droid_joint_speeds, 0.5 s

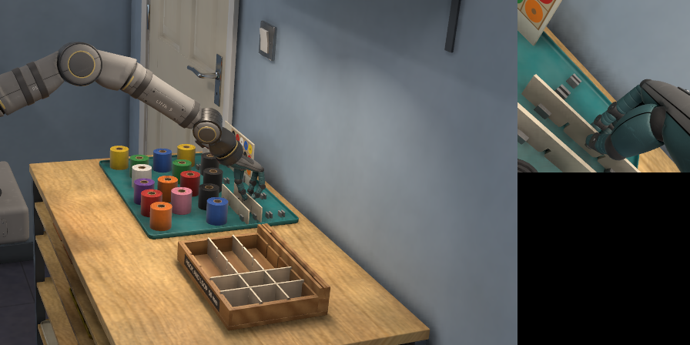R joints -4 59 -14 65 34 19 -27, 692 -24 40, 5 0 -100, 100 -1 5, 0, tips 13 31 104, 18 44 106, 3 45 105. Torso joints 573. Base. Camera -74 -1741 803, 39 85 -35, 92 -39 7

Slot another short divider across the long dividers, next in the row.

[-0.16, -0.27, -0.33, 0.24, -0.07, 0.08, 0.38, 1.00, 0.000, 0.000, 0.000, 0.000, 0.000, 0.000, 0.000, 0.000, 0.000, 0.000, 0.000, 0.000, 0.000]
